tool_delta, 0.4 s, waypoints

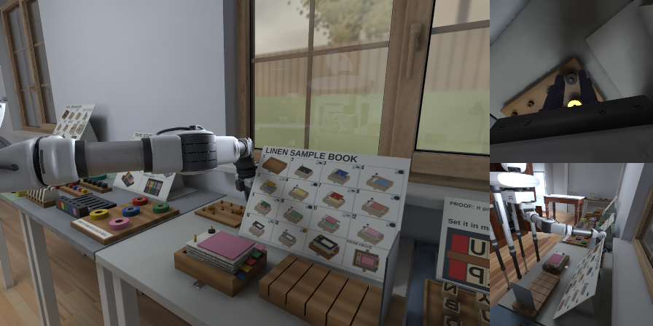R 25 357 906, 15 98 9, 50 0 -87, 25. Base. Camera 392, 0 21 98, 100 1 0

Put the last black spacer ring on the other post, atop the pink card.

R500500502500500500490
